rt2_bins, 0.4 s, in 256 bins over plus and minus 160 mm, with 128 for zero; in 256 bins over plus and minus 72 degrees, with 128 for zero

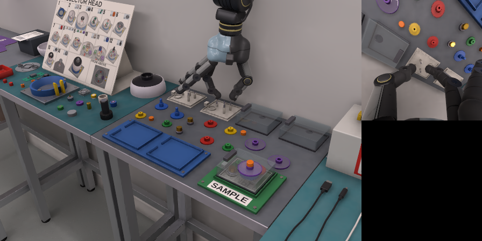R 608 -499 873, -1 7 -100, -14 99 7, 22, tips 0 -26 176, 30 125 157, 0 19 178, -30 125 157. Camera -315 -661 1348, 81 26 -52, 28 -96 -5

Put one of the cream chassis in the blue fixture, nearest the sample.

0 128 128 120 128 128 128 239 128 130 127 128 127 128 128 123 126 128 127 128
